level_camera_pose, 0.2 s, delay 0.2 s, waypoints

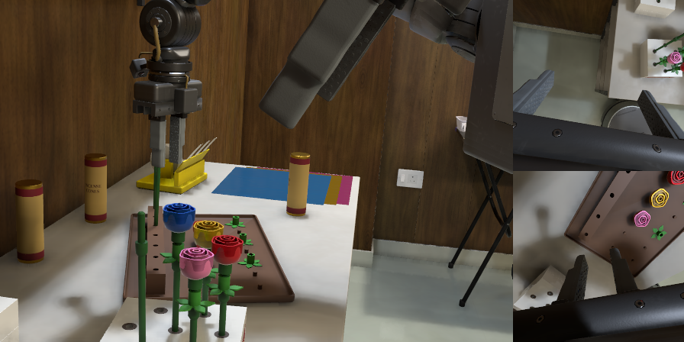R -128 236 1017, 0 100 0, 55 0 83, 30. L 34 42 385, -48 87 13, 27 0 96, 110. Base. Camera 451, 1 24 97, 100 -6 0
R468559504500600500555500583030 L509511346452587513527500596110 B500500500

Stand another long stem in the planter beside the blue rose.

R466566530500600500557500582030 L509511346453587513526500596110
